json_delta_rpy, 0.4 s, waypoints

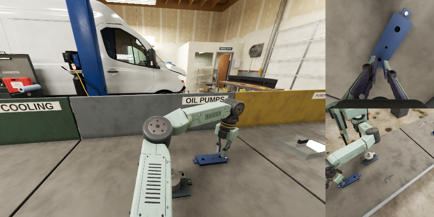R 643 -400 55, 0 0 -100, 89 45 0, 16. Base. Camera 248 -17 465, 92 -16 -35, -17 -98 0

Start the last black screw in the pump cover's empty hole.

{"arm": {"position": {"x": 0.7, "y": -2.9, "z": -20.5}, "rotation": {"roll": 0.0, "pitch": 0.0, "yaw": 0.5}}, "base": {"forward": -0.1, "left": 0.0, "turn_left": 0.0}}
